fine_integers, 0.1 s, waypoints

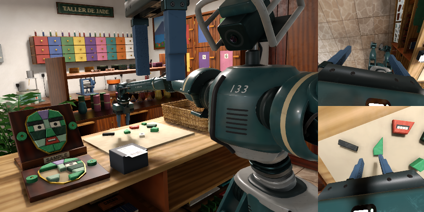R 232 -806 77, 4 -17 -98, -97 -24 0, 43. L 408 252 423, 0 0 -100, 0 -100 0, 110. Base. Camera 528 572 438, -35 -92 -19, -93 36 -5
23166,-80575,7658,23855,-18631,2092,4349,40845,25233,42312,31412,21,10,11000,0,0,0

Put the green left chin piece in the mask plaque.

21131,-82698,5504,22519,-20029,1921,4349,40835,25238,42266,31415,21,6,11000,35,16,-2
